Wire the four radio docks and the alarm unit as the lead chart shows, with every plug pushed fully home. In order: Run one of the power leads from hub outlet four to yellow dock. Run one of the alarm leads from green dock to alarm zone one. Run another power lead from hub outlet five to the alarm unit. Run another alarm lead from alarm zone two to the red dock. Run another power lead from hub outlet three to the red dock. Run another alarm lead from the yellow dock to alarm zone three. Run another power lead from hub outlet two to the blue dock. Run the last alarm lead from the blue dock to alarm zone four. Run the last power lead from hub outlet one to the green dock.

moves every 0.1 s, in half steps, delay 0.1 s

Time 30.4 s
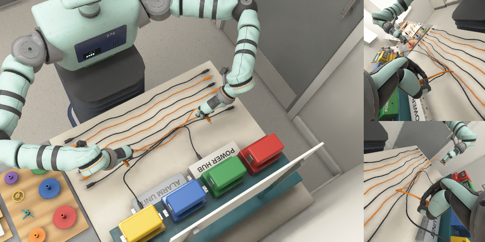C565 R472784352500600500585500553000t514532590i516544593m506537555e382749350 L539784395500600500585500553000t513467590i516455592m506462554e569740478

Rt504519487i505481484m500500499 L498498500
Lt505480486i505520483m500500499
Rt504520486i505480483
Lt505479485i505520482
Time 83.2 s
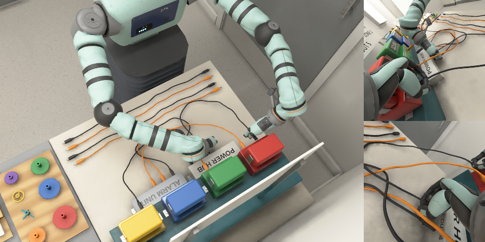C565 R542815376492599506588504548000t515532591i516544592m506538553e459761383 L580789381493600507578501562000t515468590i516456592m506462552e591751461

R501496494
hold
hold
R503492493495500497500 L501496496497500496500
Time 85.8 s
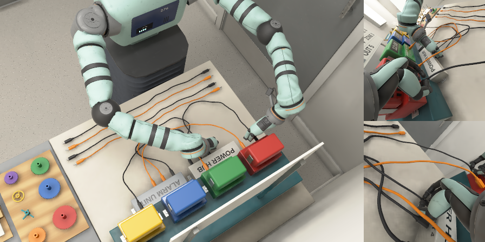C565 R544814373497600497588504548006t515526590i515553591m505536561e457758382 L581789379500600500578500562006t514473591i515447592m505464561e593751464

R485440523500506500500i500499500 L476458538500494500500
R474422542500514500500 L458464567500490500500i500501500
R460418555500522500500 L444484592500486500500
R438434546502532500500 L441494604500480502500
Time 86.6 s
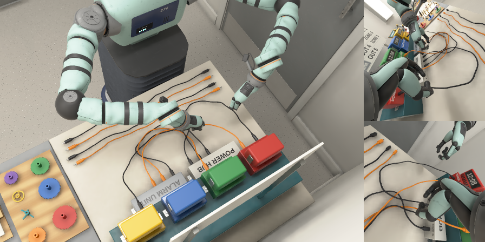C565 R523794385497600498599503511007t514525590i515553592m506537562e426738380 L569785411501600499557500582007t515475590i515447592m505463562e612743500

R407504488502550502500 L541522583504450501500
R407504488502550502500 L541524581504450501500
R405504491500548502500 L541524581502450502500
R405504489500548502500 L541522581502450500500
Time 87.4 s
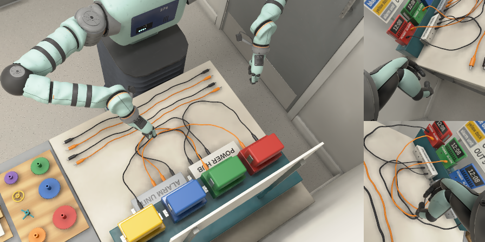C565 R480797379498600502578503437007t514525590i515553592m506537562e392731396 L589796448498600502478498598007t515475590i515447592m505463562e608732538

R443530474500538502500 L541534544502460500500
R456530475500534500500 L537532531502466500500
R464526479500528500500 L532528521502472500500
R474518486500520502500 L523522517502478500500
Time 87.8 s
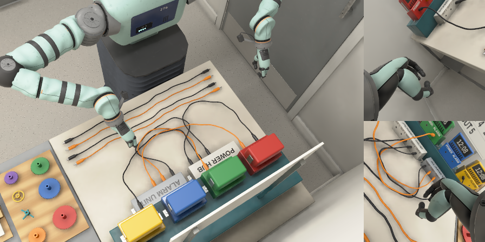C565 R470804374498600503559504419007t514525590i515553592m506537562e388732399 L597804455497600502454497589007t515475590i515447592m505463562e607732542

R480512491498514502500 L516514514502484498500
R489506496498508500500 L507506507
L501500504
L498498502500500500500
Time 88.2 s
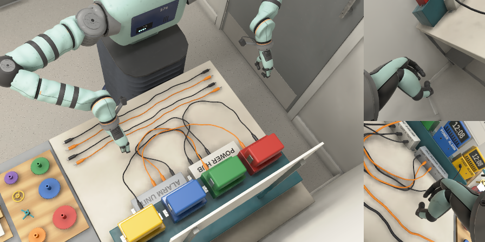C565 R468806373498600503553503415007t514525590i515553592m506537562e387733400 L600806456498600503447496585007t515475590i515447592m505463562e607733542

hold
hold
hold
B498492500
B496479500
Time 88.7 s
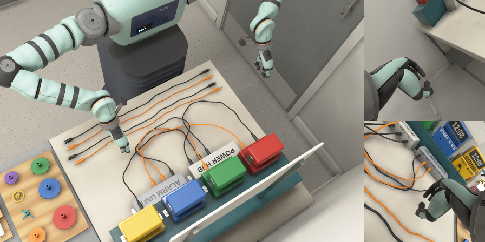C565 R467806372497600502553504415007t514525590i515553592m506537562e386733399 L599807456497600503447496585007t515475590i515447592m505463562e606733541

L492492499 B494465500
B491454500
B490447500
B490444500
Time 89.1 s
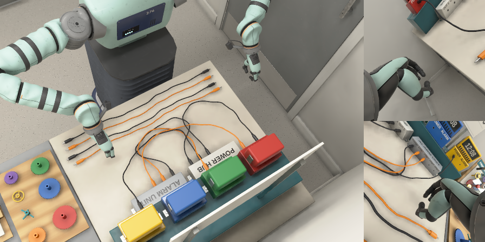C565 R448806365498600503553503415007t514525590i515553592m506537562e368732393 L580806449498600503447496585007t515475590i515447592m505463562e588733534

B490446500
B491453500
B493463500
B495476500
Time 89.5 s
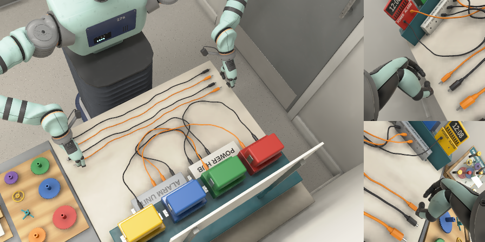C565 R428807358498600503553503415007t514525590i515553592m506537562e349733385 L560806442498600503447496585007t515475590i515447592m505463562e568733527

R507494505
hold
hold
hold
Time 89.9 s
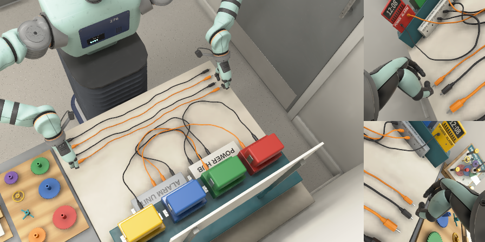C565 R427806358498600503553503415007t514525590i515553592m506537562e347733384 L560807442498600503447496585007t515475590i515447592m505463562e566732527

hold
hold
hold
hold
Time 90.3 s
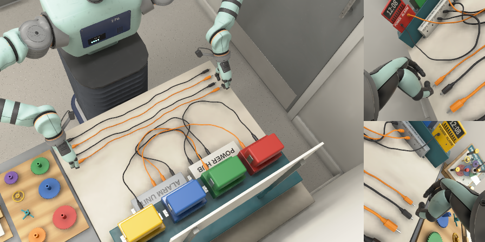C565 R426806357498600503553503415007t514525590i515553592m506537562e346733384 L558806441498600503447496585007t515475590i515447592m505463562e566732527

hold
hold
hold
hold
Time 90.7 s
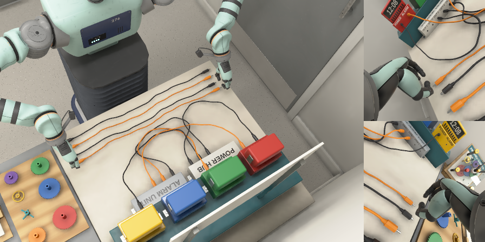C565 R427806357498600503553503415007t514525590i515553592m506537562e346733384 L559806441498600503447496585007t515475590i515447592m505463562e566732527

hold
hold
hold
R516512514500496500500 L484512490
R532528523500492500500 L471528480
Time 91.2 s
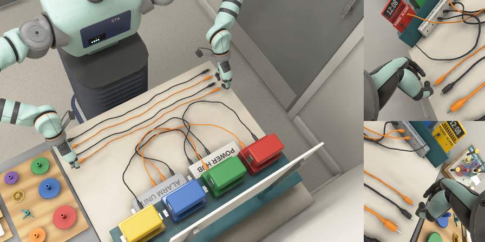C565 R427806358498600503554503416007t514525590i515553592m506537562e348734383 L559807441498600503447496585007t515475590i515447592m505463562e567734525

R534540521500492500500 L473536480
R525542516500494500500 L479536485500502500500
R512536510 L487530494
R501528506 L494522499
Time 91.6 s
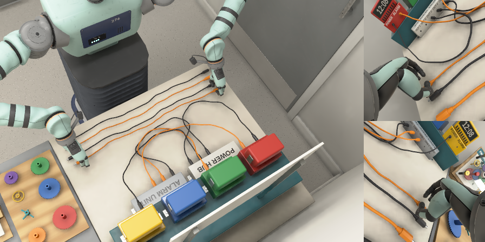C565 R434816361497600503558504419007t514525590i515553592m506537562e353740378 L553815437498600503448496585007t515475590i515447592m505463562e570742519

R497514505 L499514496
L505506491
L507502491
R500498500 L505502491
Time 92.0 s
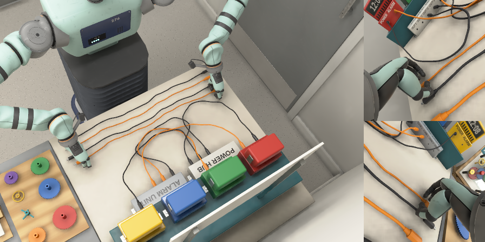C565 R434819362498600503558503419007t514525590i515553592m506537562e353742377 L554818435498600503448496585007t515475590i515447592m505463562e570744517

L503502495t500499500
hold
hold
hold
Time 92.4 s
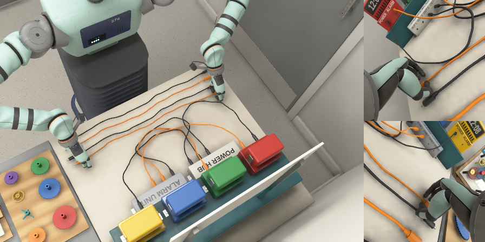C565 R434819362498600503558504419007t514525590i515553592m506537562e353742377 L554818434498600503448496585006t514474590i515447592m505463562e571745517

hold
Rt500501500i500498500 Lt500499501i500502500
Rt501504500i501495500 Lt500497500i500505500
Lt500502500
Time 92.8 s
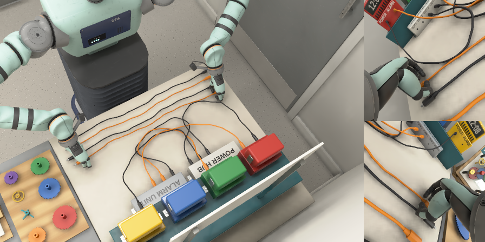C565 R434819362498600503558504419006t514526590i515552592m506537562e353742377 L554818434498600503448496585005t515473590i515448592m505463562e571745517

Ri500495500 Li501505500
Rt500502500i500495500 Lt500503500i501505500
Rt500502500i501495500 Li501505500
Rt500503500i501495499 Li500501499
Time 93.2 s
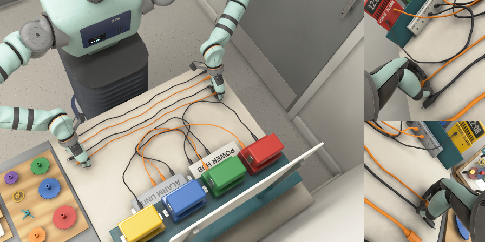C565 R434819362498600503558504419000t515530590i516546592m506537562e353742377 L554819434498600503448496585003t514475590i516455592m506463562e571745517

Rt500503499i501496498 Lt501494498i501504497m500500499
Rt501512493i502488492m500500498 Lt500499500i500502500m499500500
Rt503520487i504482485m500500497 Lt500496501i500502501
Rt503521485i504480483 Lt500496499i500503499
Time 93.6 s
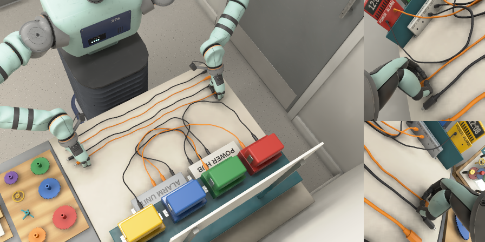C565 R434819362498600503558504419000t515531590i516544592m506537561e353742377 L554819434498600503448496585000t515473590i516457591m505463562e571745517

Rt503521486m500500497 Lt501487494i502510492m500500498
Lt503481488i504517485m501500497
Rm500500497 Lt503478486i505519483
R500494502t504521486 L496494501m500500497
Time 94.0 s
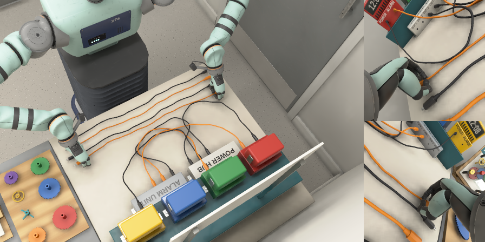C565 R434819362498600503558504419000t514532590i516544592m506537558e353742377 L554819434498600503448496585000t515470589i516457591m505463560e571745517

R504470501500492500500 L482476487500506500500i505520483
R510444498500482500500i505480483m500500498 L465456471500512500500m500500497
R509432491500468500500 L451440459500526500500
R504432485500456498500 L442432450498540500500
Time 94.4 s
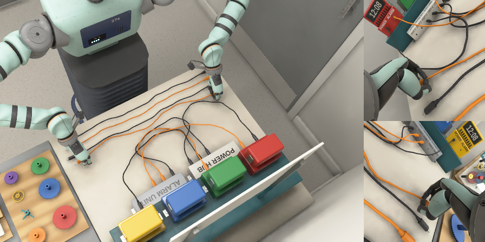C565 R435811361497600502566504425000t514532590i516544592m506537555e351736380 L549812430498600503454496589000t514469590i516457592m505463557e571744512

R499438482500452498500m500500498 L441434448498548500500t504479486i505520482m500500498
R497442480500450498500 L446440452498552500500
R497444480502450498500 L448442453498552500500
R497444480500450498500 L450442455498552500500m500499498
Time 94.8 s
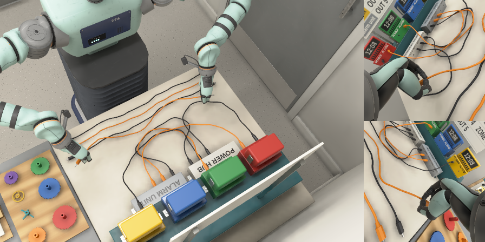C565 R435798357497600501588503453000t514532590i516544592m506537553e347730384 L537799419500600503489497599000t514469590i516457592m505463555e572742503

R497448480500450498500 L450444455498552502500
R499452480500450500500t503518488i504482486m500501500 L450446453498552502500
R499462482500450500500t503516491i504484489 L450454451498552500500
R499472482500450498500t502515491i503485489m500500501 L448466451498552500500
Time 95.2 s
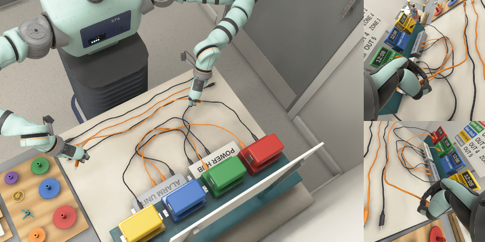C565 R435787352498600500599502489000t514532590i516544592m506537553e349729384 L526787408500600502529498596000t514469590i516457592m505462553e571741490

R501480484500450498500 L444480450496552503500
R501488484500450498500t503516490i504484488e534510472 L443490448496552503500
R502494486500454500500e534506474 L446496454498548500500
R502496488500460500500t503517489i504483487 L451498457498542500500
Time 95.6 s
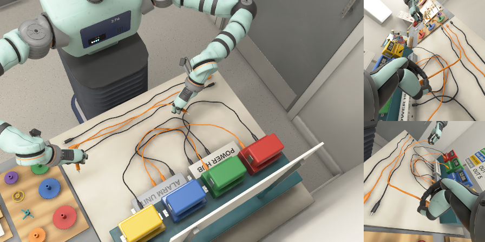C565 R435784348499600500596501527000t514532590i516543592m506537554e354731379 L513784397500600501564499577000t514469590i516457592m505462553e567746473

R500496490500468500500 L458498466498536500500
R501496494500472500500t503519488i504482486 L465496473498530500500
R501496496500478500500 L475496480498522500500
R502498498498486500500t504519487i505482485 L482498487498516500500
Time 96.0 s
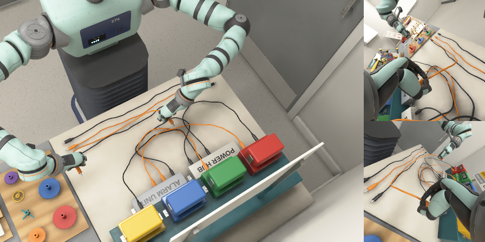C565 R435784345500600500587500549000t514532590i516543592m506537554e359733375 L505784389500600501582500558000t514469590i516457592m505462553e562749462

R502498500498492500500t504520487i505481484 L491498493498508500500
L498496500498502500500
Rt504521486i505480483m500501499 L501496504
hold
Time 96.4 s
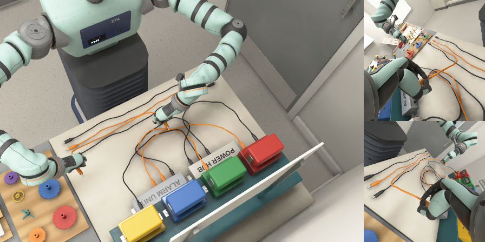C565 R436784344500600499584500554000t514532590i516543592m506537554e360733374 L503784387500600500585500553000t514469590i516457592m505462553e561749460

Rt504522485i505480482
hold
hold
B503497500
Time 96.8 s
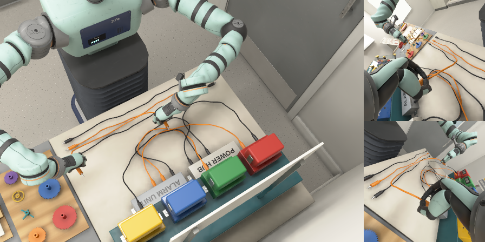C565 R436784344500600499584500554000t514532590i516544592m506538553e360733374 L503784387500600500585500553000t514469590i516457592m505462553e561749460

B511489500
B521479500
B528473500
R494506489 B528473500
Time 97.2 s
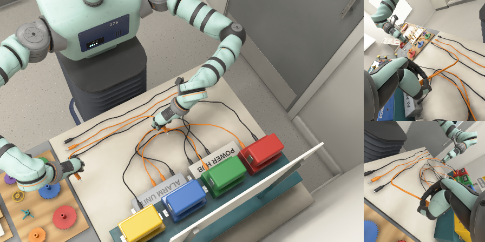C565 R433784334500600499584501554000t514532590i516544592m506538553e358733363 L501784377499600499585501553000t514469590i516457592m505462553e558750449

B521480500
hold
hold
hold
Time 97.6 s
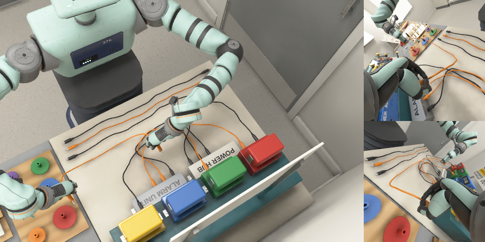C565 R431784326500600500584500554000t514532590i516544592m506538553e355733356 L499784369500600500585500553000t514469590i516457592m505462553e557749443

hold
hold
hold
hold
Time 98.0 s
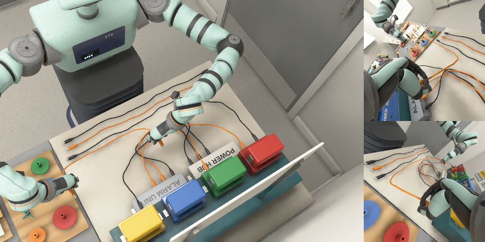C565 R431785326500600500584500554000t514532590i516544592m506538553e356733356 L499784369500600500585500553000t514469590i516457592m505462553e556749442

hold
hold
hold
hold
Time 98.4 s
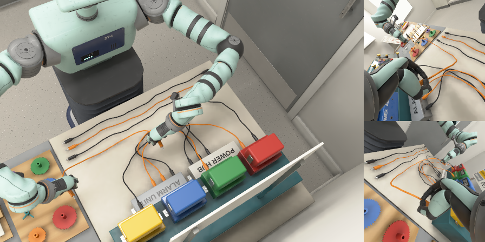C565 R431784327500600499584501554000t514532590i516544592m506538553e356733356 L499784370500600499585501553000t514469590i516457592m505462553e557749442

hold
hold
hold
hold
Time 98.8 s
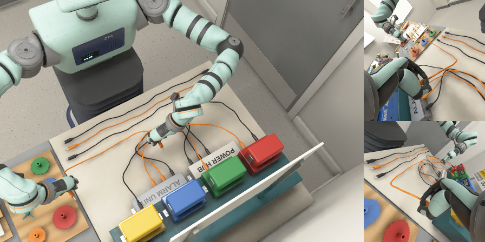C565 R431784326500600499584500554000t514532590i516544592m506538553e356733356 L499784369500600500585500553000t514469590i516457592m505462553e557749442

hold
hold
hold
R527498504502504502500 L481498483502498502500
R554498508504508501500 L460500464506494501500
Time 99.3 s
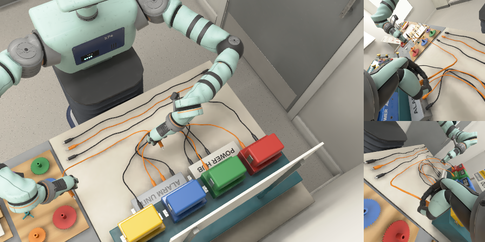C565 R432784326500600499585500553000t514532590i516544592m506538553e358733355 L498784369499600500584500554000t514469590i516457592m505462553e555749440

R574500509505508503500 L445502448508492501500
R586500509507510503500 L438504439508490501500
R590502508507512503500 L437512437509490503500
R590502506505512503500 L444526442507490503500
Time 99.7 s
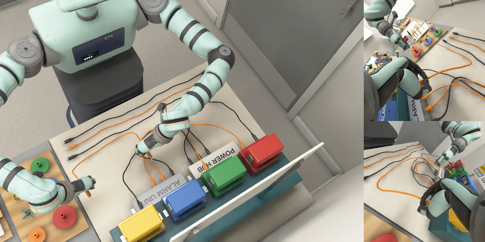C565 R449785327497600505588500547000t514532590i516544592m506538553e371736350 L486785357498600507581497558000t514469590i516457592m505462553e543749426

R582504493504510501500 L467552461
R570506479502508502500e577532486 L488576476500496500500
R552508470e569542489 L502582486
R535510464e558540495 L507576491
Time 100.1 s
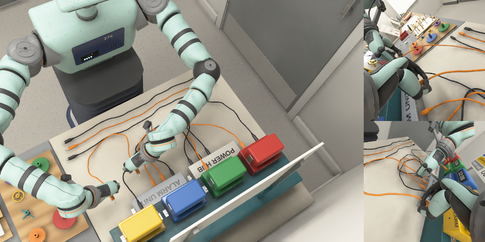C565 R465787324495600509591501541000t514532590i516544592m506538553e387741346 L480799348497599511579496561000t514469590i516457592m505462553e535757421

R523510468e548534498 L509564491
R517506477e540526500 L508552489
R508502489 L510536486
L510520486
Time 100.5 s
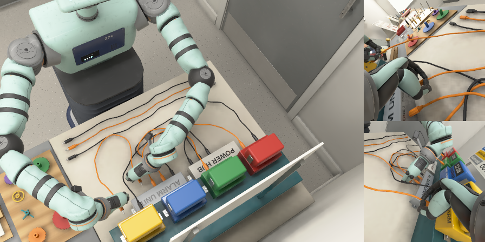C565 R470789317495600509591501541000t514532590i516544592m506538553e394746346 L482813345497599511579496561000t514469590i516457592m505462553e532765420

L507508493
hold
hold
hold
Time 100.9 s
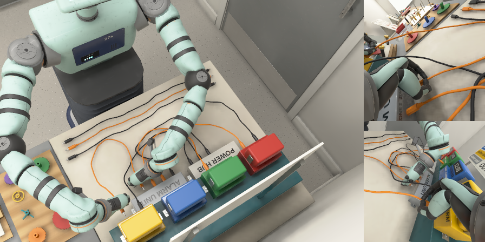C565 R470789317496600508591501541000t514532590i516544592m506538553e394746346 L483815343497599510579496562000t514469590i516457592m505462553e531765419

hold
hold
R501496504
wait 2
R504496499 L504496497
R507496495 L507496493
R507496493e527516502 L507496493
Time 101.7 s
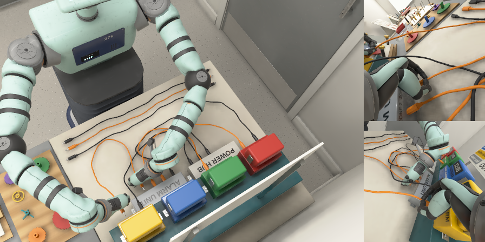C565 R471789316496600508591501541000t514532590i516544592m506538553e396746346 L483815342497599510579496562000t514469590i516457592m505462553e530765419

R505496495500500500500e525518502 L505496495
R506498497e523512503 L505496495
R504496497e521510503 L503496495
R504496497e521510503 L504496497
